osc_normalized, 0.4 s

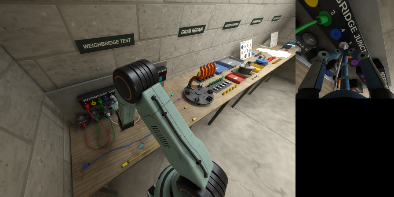R 619 105 1057, 100 -1 -10, 4 -87 49, 1, tips 0 -10 147, 3 2 144, -10 6 146. Base. Camera 38 167 1567, 62 -38 -69, -52 -85 0

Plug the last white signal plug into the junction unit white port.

[-0.049, 0.003, 0.005, 0.000, 0.000, 0.000, 1.00, 0.000, 0.000, 0.000, 0.000, 0.000, 0.000, 0.000, 0.000, 0.000, 0.003, 0.000, 0.000]
